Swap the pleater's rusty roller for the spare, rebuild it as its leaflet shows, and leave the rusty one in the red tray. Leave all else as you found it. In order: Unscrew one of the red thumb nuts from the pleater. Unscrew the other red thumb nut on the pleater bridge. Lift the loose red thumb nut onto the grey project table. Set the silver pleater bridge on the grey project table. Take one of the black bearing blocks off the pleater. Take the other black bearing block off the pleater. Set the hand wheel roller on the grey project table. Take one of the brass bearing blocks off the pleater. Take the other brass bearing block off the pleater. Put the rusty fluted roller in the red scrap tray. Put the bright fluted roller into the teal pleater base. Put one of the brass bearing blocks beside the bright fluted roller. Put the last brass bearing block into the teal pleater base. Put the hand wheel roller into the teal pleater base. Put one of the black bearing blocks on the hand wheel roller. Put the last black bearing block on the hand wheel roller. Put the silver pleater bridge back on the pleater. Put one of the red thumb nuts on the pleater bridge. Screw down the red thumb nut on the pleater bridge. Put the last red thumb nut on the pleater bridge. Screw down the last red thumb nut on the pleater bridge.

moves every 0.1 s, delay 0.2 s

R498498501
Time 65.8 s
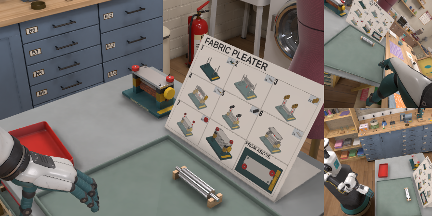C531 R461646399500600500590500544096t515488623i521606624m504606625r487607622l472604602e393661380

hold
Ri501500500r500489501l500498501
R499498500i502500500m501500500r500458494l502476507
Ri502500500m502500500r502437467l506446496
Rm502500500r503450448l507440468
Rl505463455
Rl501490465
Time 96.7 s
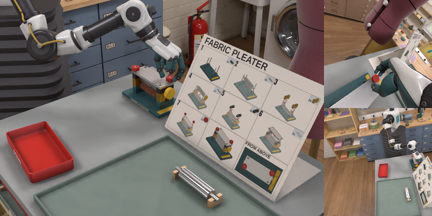C531 R511668570500600501586501449029t516525624i524569625m506569625r490540563l478539556e416651591

R499503500499504500500t500504500i500500499m500501500
Rt500499500i500499500m500499499
Rt500506498i500496499m500497498r500501499
Rt501512496i499492498m500492497r500500497l501500497
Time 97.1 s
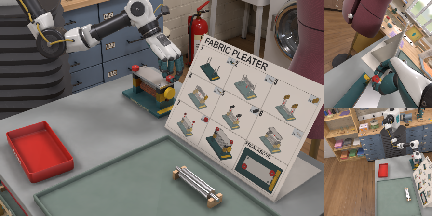C531 R511669570500600500578500438021t515530624i524566625m506566626r490540566l478539559e418651595

R499498501500499500500t501511497i499493498m500493498
R499498501500481500500t501511497i499493498m500493498r500500497
R499498501500459500500r500500497l501501498
R499497501500448500500t501512497l501501498
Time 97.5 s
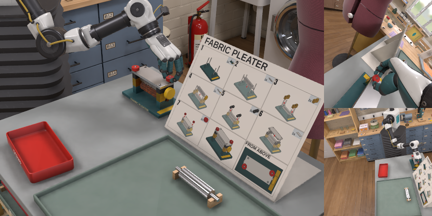C531 R511670570500600500580500440018t515531624i524565625m506564625r490540563l479539557e418652596

R499497501501446500500t502514496i498492498m500493497r500500497l500500498
R499496501501458499500t502516495i498491498m500492497l500500498
R499496502501479499500t502517494i498490497r500501497l500500498
Rt500509498i499495499m500496499r500500499l500500499
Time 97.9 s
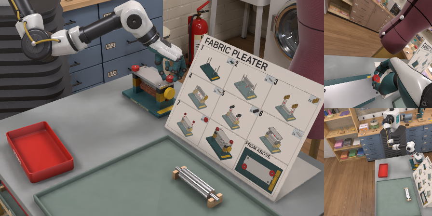C531 R511669570499600499600501510018t516532624i524565625m506564625r490540560l479540554e412646578

Rt499500500i501500500m500501500r500500501l500500501
R499496502500513500500t500498500i500502500m500502500
R499495502500534500500t500496500i500504500m500504500
R499495502500548500500t501496500i500505500m500504500r500500501
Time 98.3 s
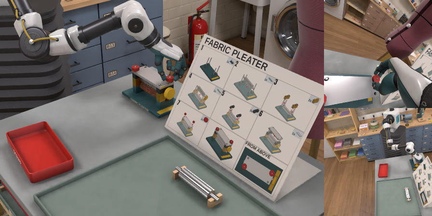C531 R511669570500600500598500518020t515530624i524565625m506565625r490540559l478540553e412644574

R499496502500555500500i500502500
R500498501499550500500t500505500i500495500m500495500r500500506l501499506
R500500501499530500500t499505500i500490500m500495500
R500502501i500495500m500495500
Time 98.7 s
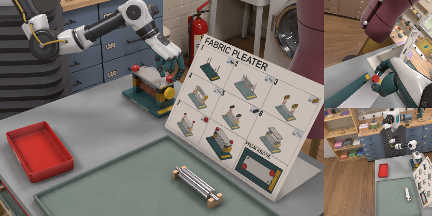C531 R511668571500600501587501451028t516526624i524569625m506569625r490540561l478540554e415650588

Rt500501500i499500499m500500499l500500501
Rt501506499i499497499m500497499l500500499
R498500501t502513496i499493498m500493497r500500497l500500497
Rt502519493i498488497m500489496
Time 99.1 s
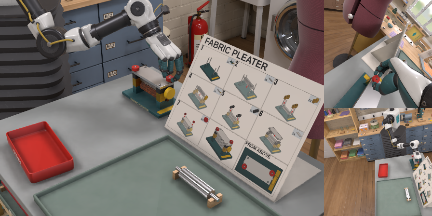C531 R511669571500600501578500438020t515530624i524565625m506566625r490540566l479539560e418651595

R499499501499494500500r500500497l501501497
R499499500500473500500r500500497l501501497
R498499500500454500500
R498499500500447500500r500500497l500500498
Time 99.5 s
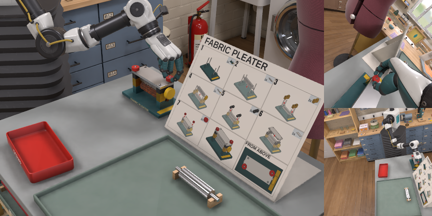C531 R511669570500600500588500452017t515531624i524563625m506564625r490540562l479540556e416651591

R499498500500448500500
R499498501501466499500t501518494r500501497l500500498
R499497501501487499500t501515496i499491498m499493498
Rt500506498i500497499m500498499r499500500l501500500
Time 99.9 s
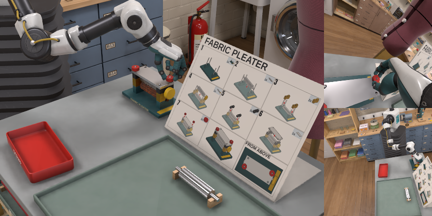C531 R511669570500600500598500517017t516532624i524564625m506564625r490540559l479540553e412644575

R499497502500503500500t500499500i500501500m500501500r500499502l500500501
R499497502500520500500t500497500i499503500m501503500
R499496502500540500500t500496500i499505500m500505500
R499496502500551500500t500494500i499506500m500505500r500500502l500500502
